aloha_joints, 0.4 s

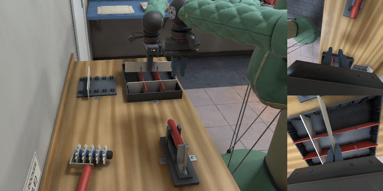R joints 108 24 -103 110 -79 78 -107, 666 65 940, 4 1 -100, 19 -98 0, 2. L joints -39 116 54 129 112 -86 -21, 562 319 1043, 0 0 -100, 98 20 0, 20. Torso joints 541. Camera 644 1129 1436, 4 -86 -52, -100 -5 1
[-0.689, 2.020, 0.934, 2.253, 1.950, -1.500, -0.375, 0.18, 1.881, 0.411, -1.797, 1.926, -1.383, 1.367, -1.866, 0.02, 0.541]

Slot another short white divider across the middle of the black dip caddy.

[-0.688, 2.020, 0.935, 2.253, 1.950, -1.501, -0.375, 0.18, 1.878, 0.406, -1.820, 1.929, -1.393, 1.344, -1.862, 0.00, 0.540]
